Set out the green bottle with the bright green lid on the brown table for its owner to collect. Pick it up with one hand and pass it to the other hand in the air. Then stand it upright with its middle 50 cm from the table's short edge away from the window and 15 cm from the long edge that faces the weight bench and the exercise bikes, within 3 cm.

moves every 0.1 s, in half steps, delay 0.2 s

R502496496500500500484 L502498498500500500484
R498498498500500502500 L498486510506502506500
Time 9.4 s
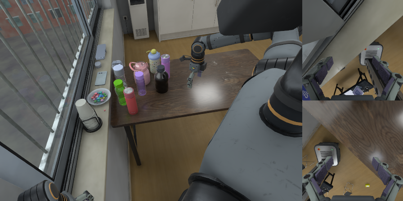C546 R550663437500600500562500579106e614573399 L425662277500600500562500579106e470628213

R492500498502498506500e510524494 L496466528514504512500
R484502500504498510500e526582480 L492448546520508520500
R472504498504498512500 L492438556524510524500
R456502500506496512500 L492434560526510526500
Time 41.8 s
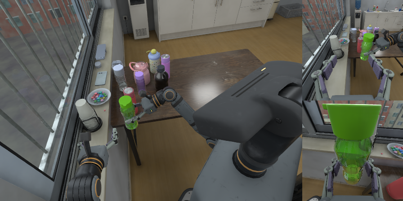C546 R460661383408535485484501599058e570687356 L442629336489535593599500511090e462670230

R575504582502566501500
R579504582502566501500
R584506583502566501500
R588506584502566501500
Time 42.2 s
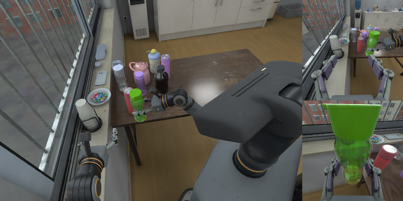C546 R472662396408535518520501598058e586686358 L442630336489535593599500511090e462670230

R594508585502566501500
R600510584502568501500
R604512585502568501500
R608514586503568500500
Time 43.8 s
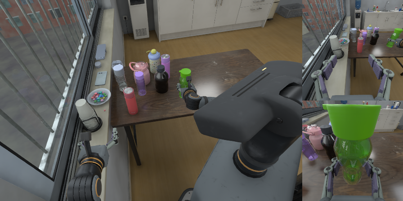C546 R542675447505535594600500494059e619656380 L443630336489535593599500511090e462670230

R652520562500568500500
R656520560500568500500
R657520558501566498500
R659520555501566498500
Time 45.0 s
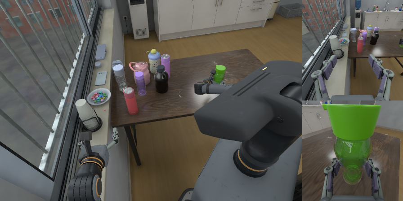C546 R597693468570535563567500426059e619647386 L443629336489535593599500511090e462670230

hold
R502496497
hold
hold
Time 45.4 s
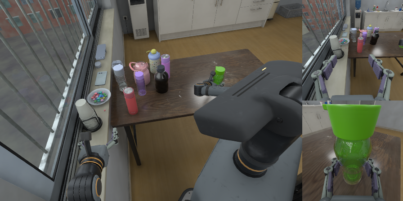C546 R598694468570534563567500426059e619649385 L443629336489535593599500512090e462670230

L499498494
L500498493
hold
hold
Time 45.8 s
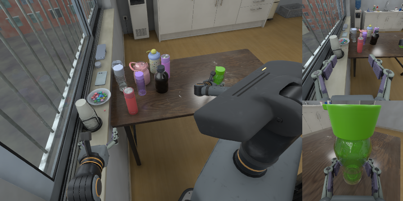C546 R598694468570534563567500426059e619649385 L443629336489535593599500512090e461670230

hold
hold
R500500497
R500504497
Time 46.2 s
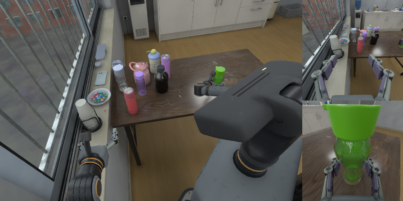C546 R598694468570534563567500426059e619649385 L443629336489535593599500512090e461669229

R501506496
R501506496
R502506497
R501506498
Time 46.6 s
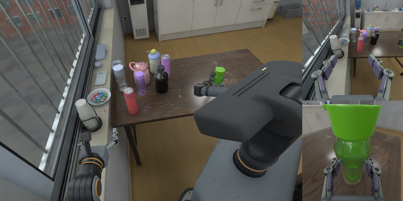C546 R598696468570534563567500426059e619651385 L443629336489535593599500512090e461669229

R501504498
R500504497
R500504497
R500504497
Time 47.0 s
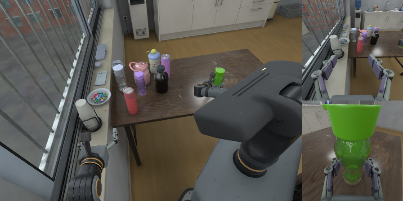C546 R598697468570534563567500426059e618652384 L443629336489535593599500512090e461669229

R500506497
R501498498
hold
hold
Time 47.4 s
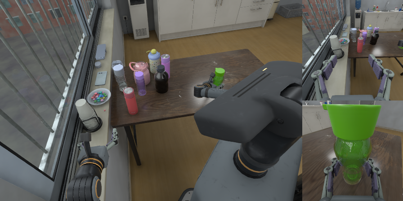C546 R598697468570534563567500426059e618653383 L443629335489535593599500511090e461669229

hold
hold
hold
R500498497500500500531
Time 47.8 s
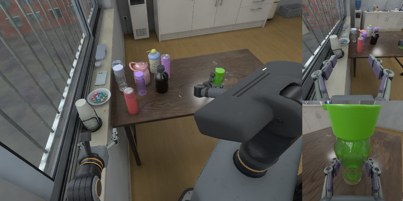C546 R598697468570534563567500426059e618653384 L443629336489535593599500512090e461669229

hold
hold
hold
hold
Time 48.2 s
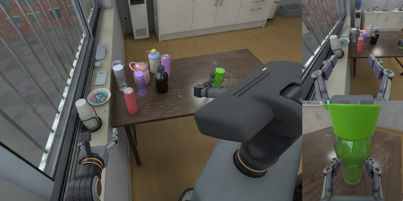C546 R597697468570534563567500426075e618653384 L443629336489535593599500512090e461669229

hold
R499494494
R485488482
R469480468
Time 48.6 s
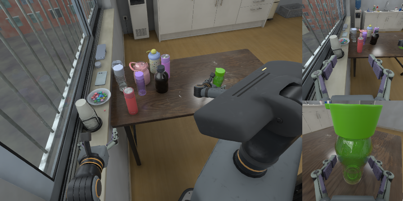C546 R597697468570534563567500426090e618653384 L443629336489535593599500512090e461669229

R451472451
R436466441
R431464435
R434464437
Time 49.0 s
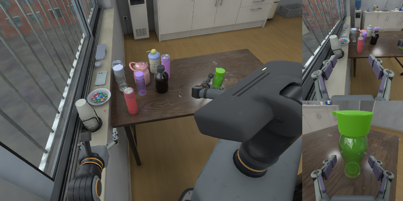C546 R589693461570534563567500426090e617655382 L443629336489535593599500512090e461669229

R454472453
hold
hold
hold
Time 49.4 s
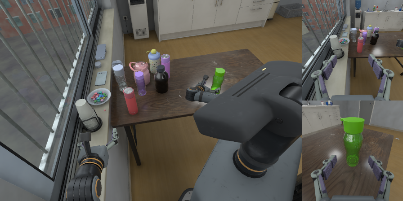C546 R582689454569534563567500426090e614662379 L443629335489535593599500512090e461669229

hold
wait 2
R500498497
hold
hold
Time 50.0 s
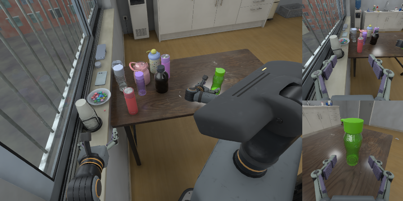C546 R582689454570534563567500426090e613663379 L443629336489535593599500512090e461669229

R500498497
hold
hold
hold
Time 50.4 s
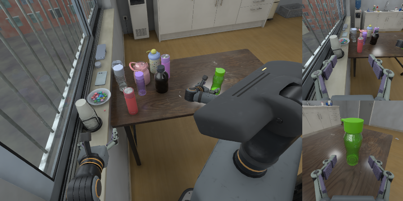C546 R582689454570534563567500426090e613663379 L443629336489535593599500512090e461669229

hold
hold
hold
hold
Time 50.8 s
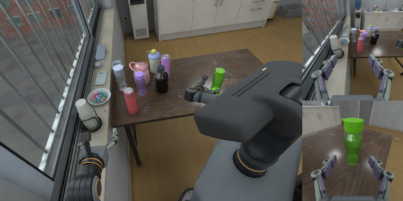C546 R582689454570534563567500426090e613663379 L443629336489535593599500512090e461669229

hold
hold
hold
hold
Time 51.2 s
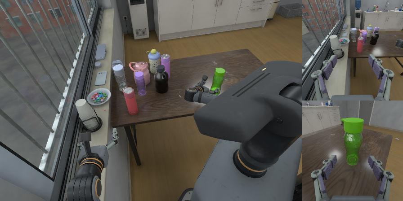C546 R582689454570534563567500426090e613663379 L443629336489535593599500512090e461669229

done
